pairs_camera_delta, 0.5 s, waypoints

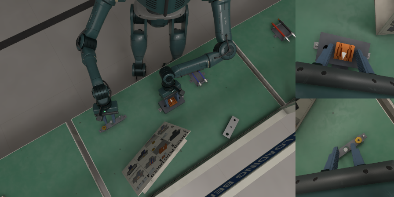R -192 112 1033, 5 67 74, -99 14 -5, 31. L 135 15 1122, 21 62 76, -85 50 -17, 57. Base. Camera 1117, 1 -29 -96

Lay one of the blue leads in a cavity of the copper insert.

R: position x=+0 y=+0 z=+0 | L: position x=+27 y=-35 z=-21 grip=-36 | base forward=+0 left=+0 turn_left=+0.0
